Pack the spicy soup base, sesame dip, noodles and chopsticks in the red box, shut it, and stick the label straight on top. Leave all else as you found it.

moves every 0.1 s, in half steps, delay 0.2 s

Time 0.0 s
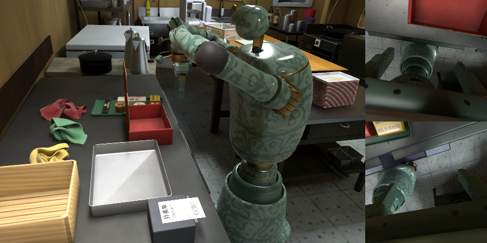C527 R499615630500600501486499599110e554587667 L503608519499600500485500599110e525553450

hold
R503494500 L503494500e507486502
R503480500e500488500 L503480500e517462506
R503464500e499480499 L504462502e524444508
R504450499500500503500e493476495 L506450500500500503500e528434510
R501444499e493466495 L503446500e528436510
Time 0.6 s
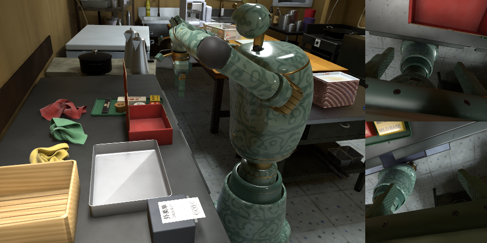C527 R500612630500600500486500599110e554586667 L503605519499600500485500599110e527549451

R499450499e496460496 L500452500e521446508
R499456499e497460497 L500458500e515454508
R501460499e499460499 L499460499e514456506
R500460500e499460499 L499460499e514458506
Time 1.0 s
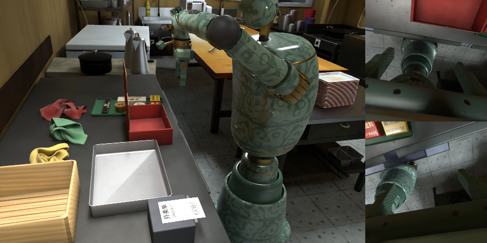C527 R500601630499600500486500599110e553579666 L504594519499600499485500599110e533536453

R500466500501500499500e497466497 L500466500e511462506
R499470499e500462497 L500472500e507464505
R499478499e504464499 L499480499501500499500e504472504
Re503478500
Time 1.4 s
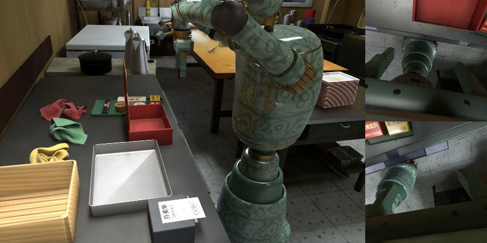C527 R500593630500600501486499599110e553571665 L504586519499600499485500599110e536526454

L500500500
hold
R500498500
hold
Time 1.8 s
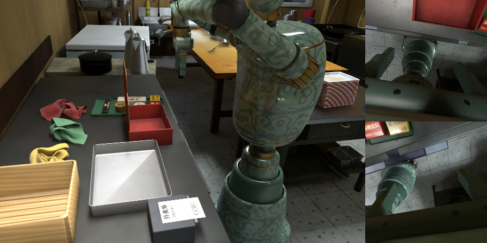C527 R499591630500600500486500599110e554566665 L503585519499600500485500599110e536523455

B501498502
B504490514
B508477531
B513465547
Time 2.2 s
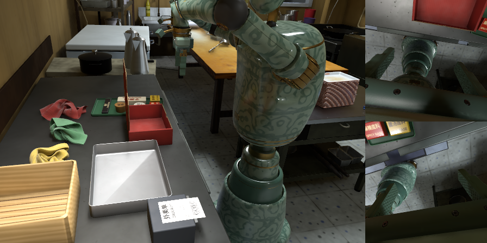C527 R499591629500600501485499599110e553566666 L503584518499600500484500599110e536523455

B516458556
L497500503499500499500 B516459555
B513465547
B509477532
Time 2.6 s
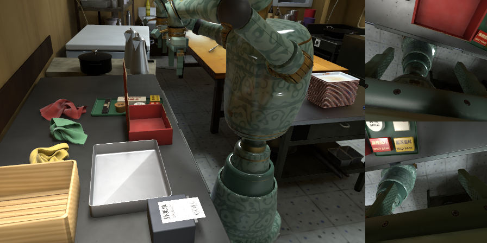C527 R477591628500600500471500596110e530566670 L498585519499600500470500596110e540523459

B506491514
hold
hold
hold
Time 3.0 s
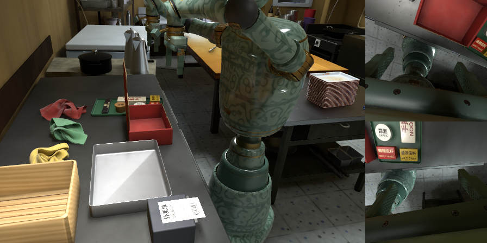C527 R468589624499600501464499593110e511566672 L497584516499600500463500593110e541523465

hold
hold
hold
R493512501500498500494 L493506498500504500500
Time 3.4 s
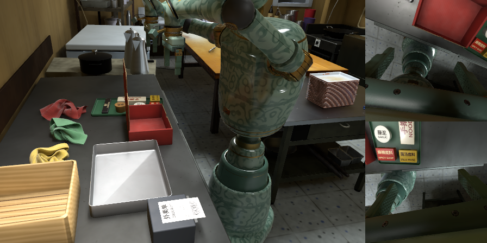C527 R467590625500600501464499593110e511566672 L496584517499600499463500593110e539523466

R499530484496482501500 L491516481501522501500
R504550463494466503489 L489528461503540503500
R507564448493456504500 L485536448501550504500
R507570442493452504492 L483536445501554504500
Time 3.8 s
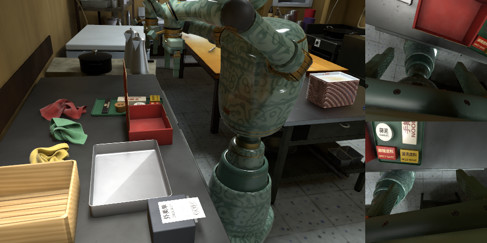C527 R467594622499600499456501590098e511567672 L495586514499600500474499597110e539525464

R507572442490448504500 L484536447501556504500
R508570441490448504493 L485538448503554506500
R508570441491448505500 L485538448503554506500
R508570441491448505493 L484538447501554504500
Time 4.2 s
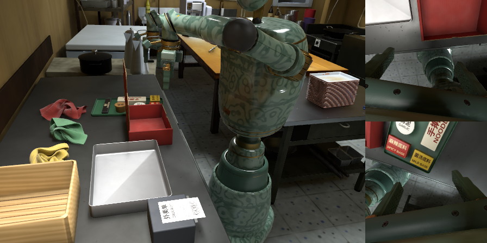C527 R469608609497600493426503567083e510571671 L493594502496600503515498599110e540537452

R510570440490448504500 L484538447503554503500
R510570440490448504493 L485538448501554504500
R508570441491448505500 L485536448501554504500
R508570441491448505494 L485536448501554504500
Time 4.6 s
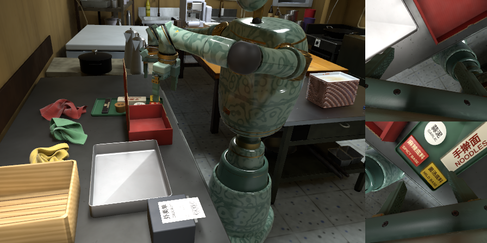C527 R471622596498599486406503533069e506580667 L490602491495600507554497584110e543549442

R507562448493454504500 L485538448503554506500
R506550459494464503500 L485538448503554506500
R504532478496480501500 L488536449501552504500
L489532456501546504500
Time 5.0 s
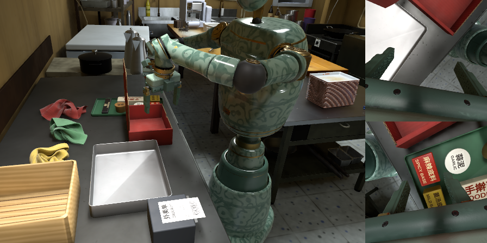C527 R473636583502598480400501496063e503593660 L488609479495599511583498555110e547560436

L491520476500528503500
R497504503500500500500 L493508493
hold
hold
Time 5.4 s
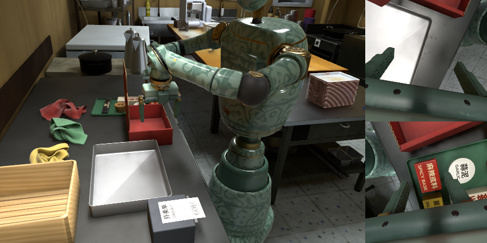C527 R474638581502598479400500491063e503596658 L487615471496599513595500530110e549568433

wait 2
R494504503 L494504503
R493508504 L491504502
R493508504 L491504502
hold
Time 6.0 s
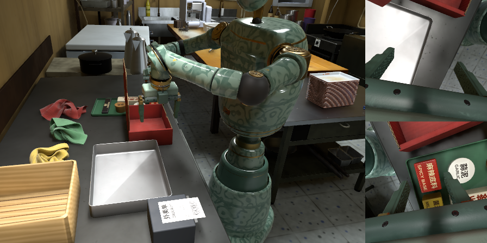C527 R474638581502598479400500491063e503596658 L486615471496599513595500531110e549568433

hold
R500528497500498500504
R503556494499494501500
R502572496
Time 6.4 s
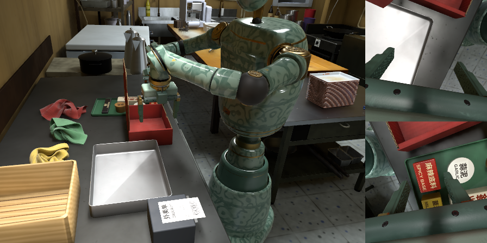C527 R473639581502598479400500491063e503596658 L486615471496599513595500531110e549568434

R500574500
R497562503
R499546501500500500480
R499524501
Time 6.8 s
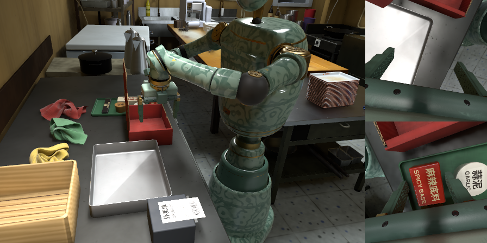C527 R474654581502598479401500488067e506603657 L486615471496599513595500531110e549568434

R499508501
hold
R497506503
hold
hold
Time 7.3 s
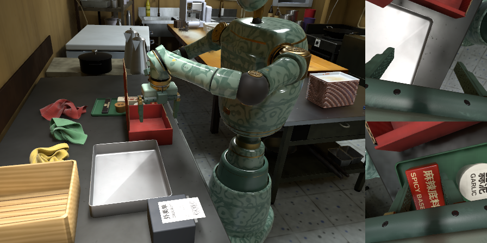C527 R474657581502598479401499488049e507605656 L486615471496599513595500531110e549568434

R494480503
R492450500
R492420497
R495402491501502499500
R493418474501512499500
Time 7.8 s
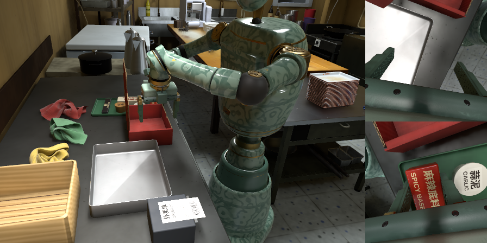C527 R473649580502598479401499488049e505602656 L486615471496599513595500531110e549568434

R491444457500526500500
R487468439500540500500
R485484424499552499500
R485496416499556499500
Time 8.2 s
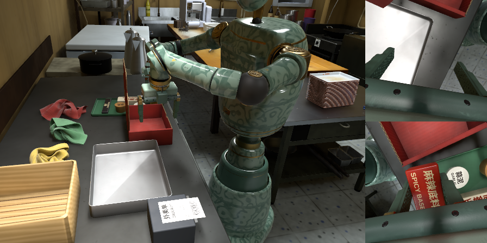C527 R472633573499598479400499502049e498596653 L486615471496599513595500531110e549568434

R487500412500556500500
R485502410500556500500e456504396
R485502410499556501500
R485502410497556500500
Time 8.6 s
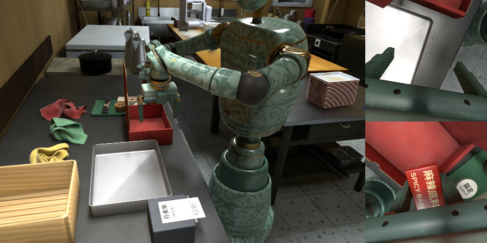C527 R470631554491598482410500543049e488597637 L486615471496599513595500531110e549568434

R485500410499556499500
R487502412500554500500
R487502412499556501500
R487504414497556500500e499480384
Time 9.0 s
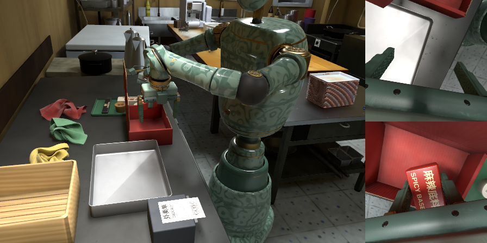C527 R467631534484598487435500576049e482595616 L486615471496599513595500531110e549568434

R486510420497554500500
R487534439500538500500
R486562458500524500500
R487586480
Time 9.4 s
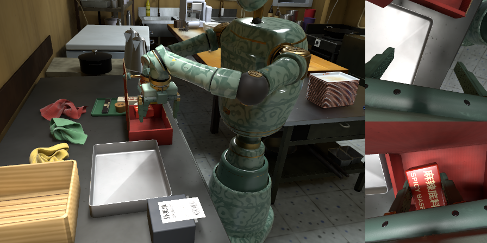C527 R464632516480598494470500596049e481592594 L486615471496599513595500531110e549568434

R488598492497502500500
R492584500
R494562503
R496538501
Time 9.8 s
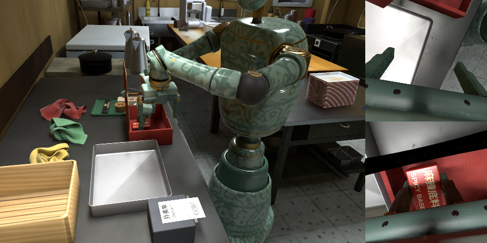C527 R462650512479598496478500597049e486599586 L486615471496599513595500531110e549568434

R499522501499500499515
R497512503
R497508503500500500500
hold
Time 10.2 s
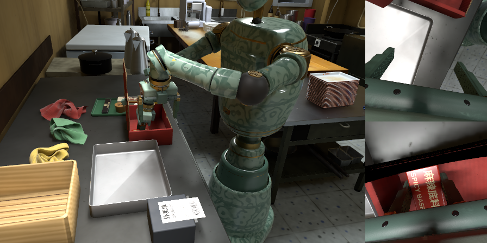C527 R462657512480598495478500597049e488603586 L486615471496599513595500531110e549568434

hold
hold
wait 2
R497474500
R499440501
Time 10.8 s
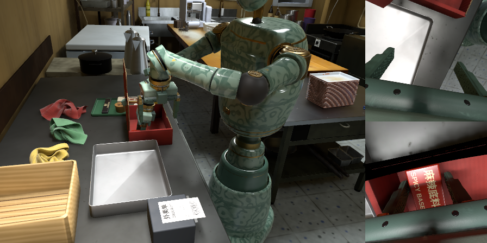C527 R462657512479598495477500597064e488603586 L486615471496599513595500531110e549568434

R500408508
R500398524500496500503
R493428563500480500500
R483466603501462499500
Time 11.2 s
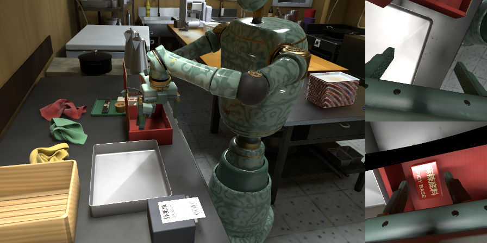C527 R462644512479598495477500597064e485598587 L486615471496599513595500531110e549568434

R478492624501454499500
R476504628499454499505e508514615
R476508628499456499500
R476510631500454500500
